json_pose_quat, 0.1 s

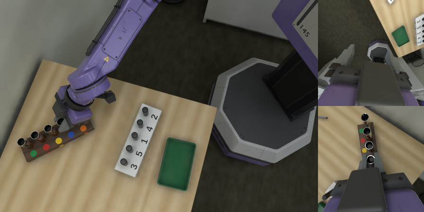R 777 -178 72, 58 0 -82, 0 -100 0, 21. L 553 277 267, 0 0 -100, 0 -100 0, 94. Camera 636 107 892, -13 -24 -96, -88 48 0
{"right": {"position": [0.777, -0.178, 0.072], "rotation": [0.002, 0.953, -0.001, 0.302], "gripper": 0.021}, "left": {"position": [0.553, 0.277, 0.267], "rotation": [0.000, -1.000, 0.000, 0.000], "gripper": 0.094}}

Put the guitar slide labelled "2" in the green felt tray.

{"right": {"position": [0.776, -0.177, 0.116], "rotation": [0.001, 0.953, 0.000, 0.302], "gripper": 0.000}, "left": {"position": [0.553, 0.278, 0.267]}}
